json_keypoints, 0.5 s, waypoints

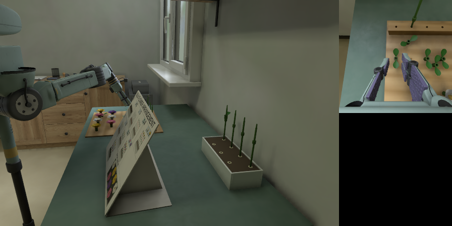R 585 654 84, 50 0 -87, 0 -100 0, 31. Base. Camera 565 -778 465, 20 93 -31, 98 -21 2
{"arm": {"points": [525.0, 654.2, 187.7, 585.1, 680.0, 83.8, 585.2, 628.7, 83.8]}, "base": [0.0, 0.0, 0.000]}

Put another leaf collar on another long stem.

{"arm": {"points": [525.6, 653.8, 141.0, 585.3, 679.5, 36.9, 585.4, 628.2, 37.0]}, "base": [-0.1, -0.1, 0.000]}
